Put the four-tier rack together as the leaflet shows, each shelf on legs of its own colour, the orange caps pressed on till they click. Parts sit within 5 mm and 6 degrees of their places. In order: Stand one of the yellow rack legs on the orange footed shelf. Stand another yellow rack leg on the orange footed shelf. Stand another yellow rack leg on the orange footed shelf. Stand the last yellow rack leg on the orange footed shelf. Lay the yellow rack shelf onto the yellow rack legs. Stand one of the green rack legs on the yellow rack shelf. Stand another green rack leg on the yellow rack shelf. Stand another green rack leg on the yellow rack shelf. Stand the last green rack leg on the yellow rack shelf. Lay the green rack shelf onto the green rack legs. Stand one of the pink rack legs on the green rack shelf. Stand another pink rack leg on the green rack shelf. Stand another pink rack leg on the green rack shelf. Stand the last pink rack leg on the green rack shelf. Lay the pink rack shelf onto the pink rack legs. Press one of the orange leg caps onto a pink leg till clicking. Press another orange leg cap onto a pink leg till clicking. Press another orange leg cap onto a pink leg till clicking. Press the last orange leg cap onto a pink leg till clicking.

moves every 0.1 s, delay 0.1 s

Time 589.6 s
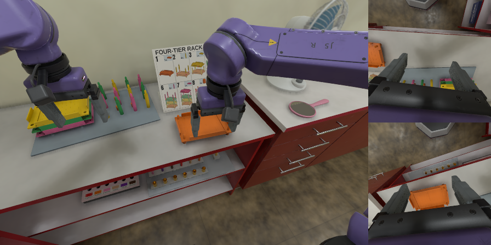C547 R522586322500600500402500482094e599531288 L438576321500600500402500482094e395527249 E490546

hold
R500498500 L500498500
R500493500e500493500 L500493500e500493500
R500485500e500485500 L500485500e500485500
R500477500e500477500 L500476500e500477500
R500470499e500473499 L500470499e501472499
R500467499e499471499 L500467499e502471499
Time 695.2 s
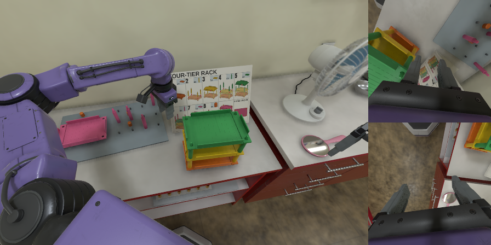C552 R593585283500600500451500587094e621537204 L482622358501600500435500576039e406568321 E527551

L449534534500484500500
L449534534500484500500
L451533533500484500500
L457529529501486501500
L467522522501489501500
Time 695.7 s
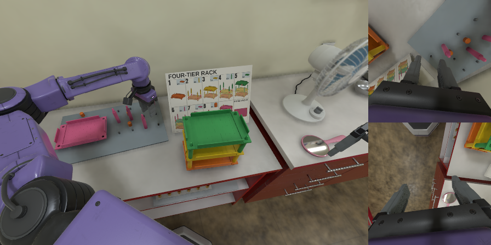C552 R593585283500600500451500587094e621537204 L460637372501600499419501559039e399573315 E527551

L479515514501493501500
hold
hold
L499500500
hold
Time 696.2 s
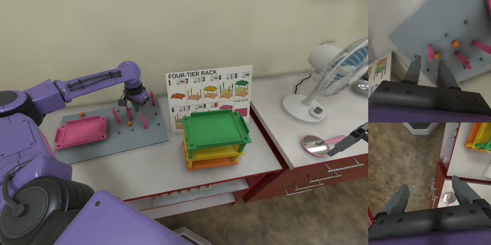C552 R593585283500600500451500587094e621537204 L451643378500600500413500550039e398574315 E527551

hold
L500505501500500499500
L500513501
L500526501e502508503
L499537501
L500539500
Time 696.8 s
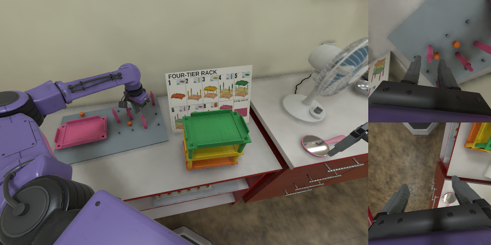C552 R593585283500600500451500587094e621537204 L451647379500600500413500550039e399575315 E527551

L500535500
L500526500
L500518500
hold
hold
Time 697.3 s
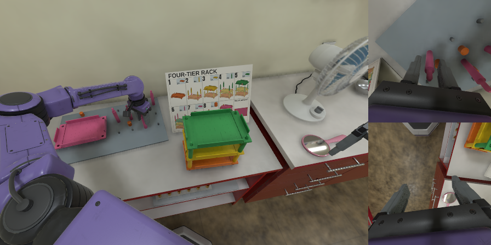C552 R593584283500600500451500587094e621537204 L451660379500600500413500550039e401577317 E527551

L500501500
L500500500500500500462
hold
hold
L500500500
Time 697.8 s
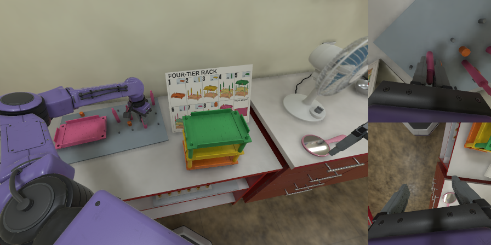C552 R593584283500600500451500587094e621537204 L451661379500600500413500550017e401577317 E527551

L500499500
L500493500
L500485500
L501471499
L504460497
L515452492
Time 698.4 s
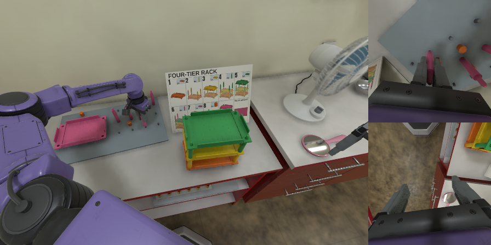C552 R593584283500600500451500587094e621537204 L451655379500600500413500550017e400576316 E527551

L526449487
L538450482e505491505
L545453479
L549456477
L550457477
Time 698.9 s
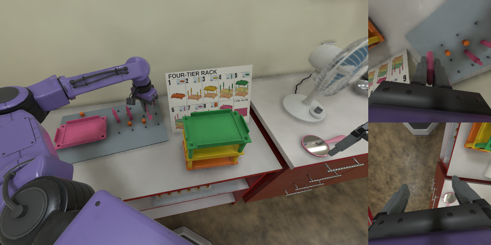C552 R593585283500600500451500587094e621537204 L464635373500600501413500550017e401573316 E527551

L550457477
L549457477
L549457476e527480515
L549457476e529479514
L551460476e532477513
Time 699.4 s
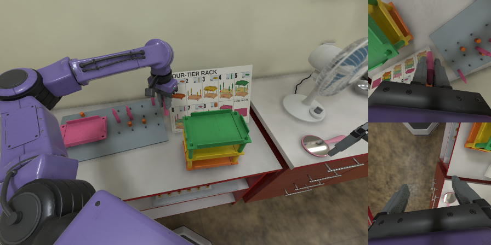C552 R593585283500600500451500587094e621537204 L485616363500600500413500550017e410565323 E527551

L552464475e538476513
L556474474e541478512
L559484472e546482512
L562493471e549484510
L563496471e551486508
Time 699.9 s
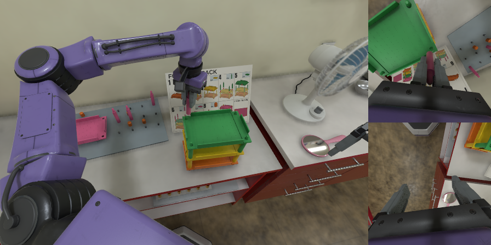C552 R593585283500600500451500587094e621537204 L506604353500600500413500550017e426555328 E527551

L563498470e553488505
L563499470e554490502
L562499470e557493499
L562499471e558494495
L562499471e558497492
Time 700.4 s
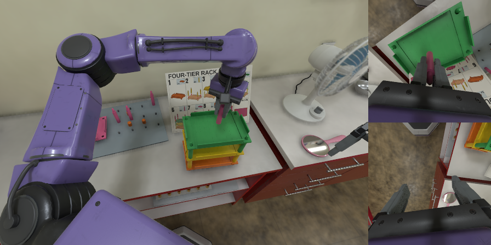C552 R593585283500600500451500587094e621537204 L535603340499600500413500550017e450550330 E527551

L559500473e556499489
L548500478
L534500484
L518500492
L507500497
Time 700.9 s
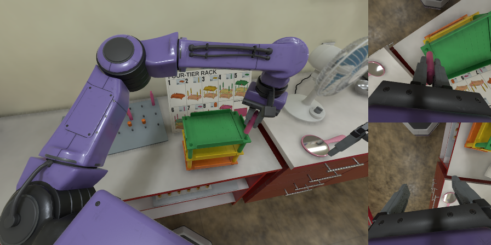C552 R593585283500600500451500587094e620537204 L555603330499600500413500550017e471549326 E527551

L501500500
hold
hold
hold
L501505500
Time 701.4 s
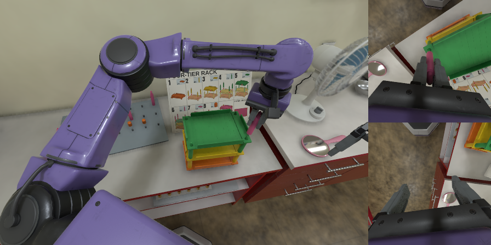C552 R593585283500600500451500587094e621537204 L557603329500600500413500550017e473549325 E527551

L501511501
L501518501
L500521501e501511504
L500521500e502511504
L500518500e500511504
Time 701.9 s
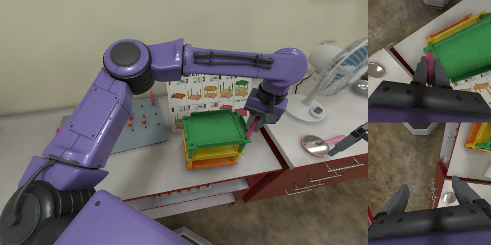C552 R593585283500600500451500587094e621537204 L558609330500600500413500550017e474551326 E527551

L500511499
hold
L499502500
hold
hold
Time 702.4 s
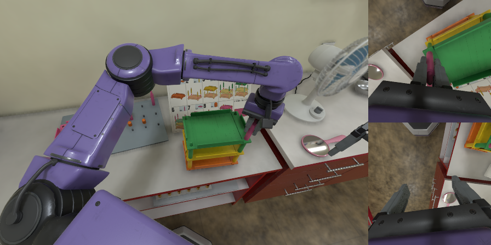C552 R593585283500600500451500587094e621537204 L558612330500600500413500550017e474553327 E527551

L500502501500500501521
hold
hold
hold
L500498499
L500491499
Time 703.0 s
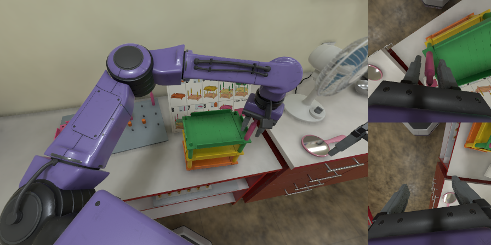C552 R593585283500600500451500587094e621537204 L558613330500600500413499550038e474553327 E527551

L500481500
L500464500e499484494
L498450501e498479492
L489445505e490476493
L477452511e480479497
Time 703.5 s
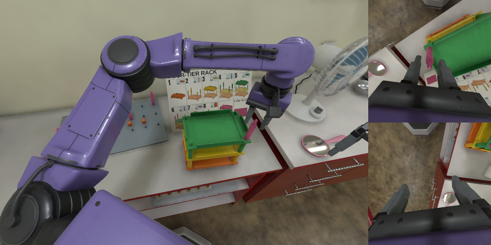C552 R593585283500600500451500587094e621537204 L557600330500600500413500550038e474549325 E527551

L462476518e465490506
L451500525e453502513
L443517529e445511516
L441524530e443516514
L440526529e443519510
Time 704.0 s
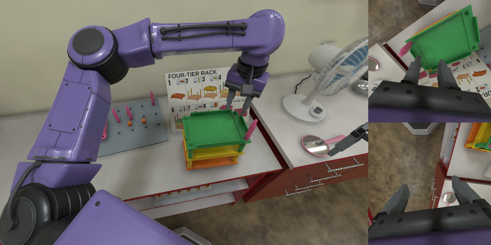C552 R593585283500600500451500587094e621537204 L540595339500600501413500550038e459545328 E527551

L441527528e445520506
L441527528e447522503
L440527529e448521499
L440527529e450522496
L440527529e451521492
